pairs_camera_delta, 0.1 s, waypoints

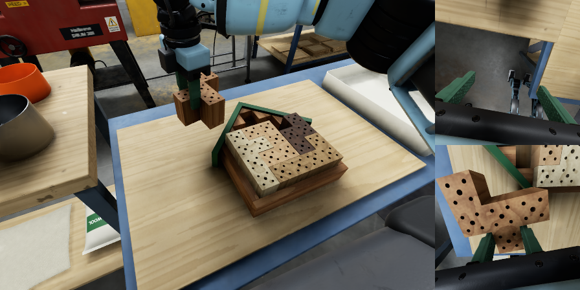R -63 -107 447, -1 66 75, 57 62 -54, 40. L -349 58 199, 0 66 75, 94 -26 23, 110. Base. Head -20 49. Camera 1217, 0 -66 -75

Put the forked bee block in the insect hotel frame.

R: position x=+50 y=-14 z=+11 rotation rx=+0.3 ry=+21.5 rz=+23.8 grip=-10 | L: position x=+0 y=+0 z=+0 | base forward=+0 left=+0 turn_left=+0.0 | head pan=+0.2 tilt=+0.0
